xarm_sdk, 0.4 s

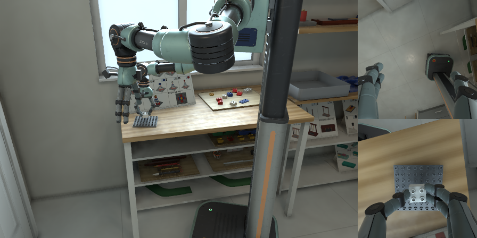R 529 -162 59, -4 13 -99, 97 26 0, 25, tips 0 -21 144, 12 21 146, -12 21 146. L 368 396 335, 0 0 -100, 0 -100 0, 126, tips 0 75 145, 12 -74 147, -12 -74 147. Base. Camera 14 1215 717, 21 -88 -43, -97 -23 -1
right.set_servo_cartesian([529.4, -161.9, 58.9, -179.9, -7.9, 105.1])
right.set_gripper_position(167)
right.move_thumb(0.0, -20.9, 144.5)
right.move_index(11.5, 21.0, 146.5)
right.move_middle(-11.5, 20.9, 146.4)
left.set_servo_cartesian([368.4, 396.2, 335.2, 179.9, 0.1, 0.0])
left.set_gripper_position(850)
left.move_thumb(0.0, 75.1, 145.4)
left.move_index(11.5, -74.1, 146.5)
left.move_middle(-11.5, -74.1, 146.5)
base.move(0.0, 0.0, 0.0)

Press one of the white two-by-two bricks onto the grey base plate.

right.set_servo_cartesian([541.1, -146.6, 43.0, -180.2, -7.9, 105.1])
right.set_gripper_position(69)
right.move_thumb(0.0, 11.4, 127.6)
right.move_index(11.5, -6.2, 134.5)
right.move_middle(-11.5, -6.3, 134.5)
left.set_servo_cartesian([368.5, 395.7, 335.3, 180.0, 0.0, 0.0])
